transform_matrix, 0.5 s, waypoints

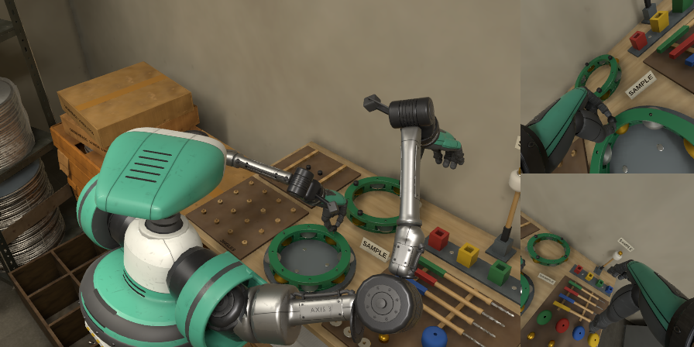R 536 -307 417, 0 0 -100, 100 0 0, 96, tips 15 -12 123, 21 106 124, 4 106 125, -13 107 122, -28 104 102. L 562 -37 78, 0 0 -100, -100 9 0, 4, tips 16 -33 124, 16 -60 125, 6 -45 64, -10 -42 57, -22 -42 52. Base. Camera -286 -774 1107, 50 62 -60, 74 -67 -6
right matrix: -0.001 1.000 0.002 0.536 1.000 0.001 0.002 -0.307 0.002 0.002 -1.000 0.417; gripper: 0.096; thumb: 0.015 -0.012 0.123; index: 0.021 0.106 0.124; middle: 0.004 0.106 0.125; ring: -0.013 0.107 0.122; little: -0.028 0.104 0.102
left matrix: -0.091 -0.996 0.001 0.562 -0.996 0.091 -0.003 -0.037 0.003 -0.001 -1.000 0.078; gripper: 0.004; thumb: 0.016 -0.033 0.124; index: 0.016 -0.060 0.125; middle: 0.006 -0.045 0.064; ring: -0.010 -0.042 0.057; little: -0.022 -0.042 0.052
base: 0.000 0.000 0.000

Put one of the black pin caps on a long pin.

right matrix: -0.001 1.000 0.002 0.535 1.000 0.001 0.001 -0.307 0.001 0.002 -1.000 0.417
left matrix: -0.092 -0.996 0.001 0.562 -0.996 0.092 -0.003 -0.037 0.003 -0.001 -1.000 0.068; gripper: 0.000; thumb: 0.016 -0.039 0.123; index: 0.017 -0.053 0.123; middle: 0.006 -0.044 0.065; ring: -0.011 -0.042 0.057; little: -0.021 -0.041 0.052
